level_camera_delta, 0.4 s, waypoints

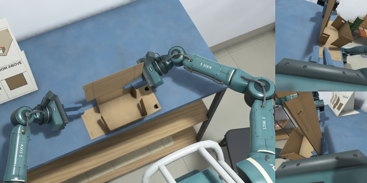R -28 1185 600, -85 37 -36, -42 -8 91, 1. L -195 1204 513, 77 53 36, 42 0 -91, 14. Base. Camera 1262, 1 90 44, 100 -1 0

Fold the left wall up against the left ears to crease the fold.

R500500500500500500499 L475537480492500517500
